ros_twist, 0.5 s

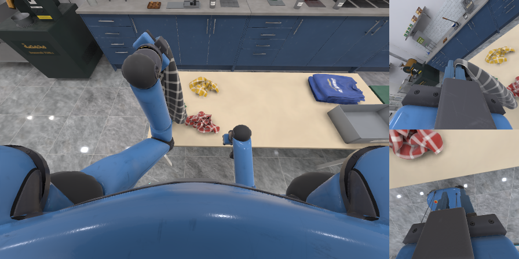R 384 -195 142, 21 0 -98, 0 -100 0, 30. L 569 123 594, 97 -1 -24, -20 -59 -79, 6. Base. Head 0 62. Camera 95 1 850, 47 0 -88, 0 -100 0

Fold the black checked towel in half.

right_twist: {linear: {x: 0.000, y: 0.000, z: 0.000}, angular: {x: 0.00, y: 0.00, z: 0.00}}
right_gripper: {position: 0.030}
left_twist: {linear: {x: 0.000, y: 0.000, z: 0.000}, angular: {x: 0.00, y: 0.00, z: 0.00}}
left_gripper: {position: 0.004}
cmd_vel: {linear: {x: 0.040, y: -0.298}, angular: {z: 0.002}}
head: {pan: 0.00, tilt: 0.00}
